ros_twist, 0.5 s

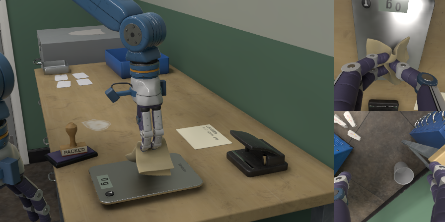R 659 -225 92, 0 0 -100, 0 100 0, 126, tips 0 -75 146, 12 74 147, -12 74 147. L 683 155 93, 0 0 -100, -72 70 1, 0, tips 0 8 145, 12 -8 145, -12 -8 145. Camera 1105 -581 460, -43 84 -33, 89 45 -3

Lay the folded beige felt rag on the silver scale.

right_twist: {linear: {x: 0.000, y: 0.000, z: 0.000}, angular: {x: 0.00, y: 0.00, z: 0.00}}
right_gripper: {position: 0.126}
right_thumb: {thumb_x: 0.000, thumb_y: 0.000, thumb_z: 0.000}
right_index: {index_x: 0.000, index_y: 0.000, index_z: 0.000}
right_middle: {middle_x: 0.000, middle_y: 0.000, middle_z: 0.000}
left_twist: {linear: {x: 0.000, y: -0.001, z: -0.077}, angular: {x: -0.01, y: 0.00, z: -0.02}}
left_gripper: {position: 0.000}
left_thumb: {thumb_x: 0.000, thumb_y: 0.000, thumb_z: 0.000}
left_index: {index_x: 0.000, index_y: 0.000, index_z: 0.000}
left_middle: {middle_x: 0.000, middle_y: 0.000, middle_z: 0.000}
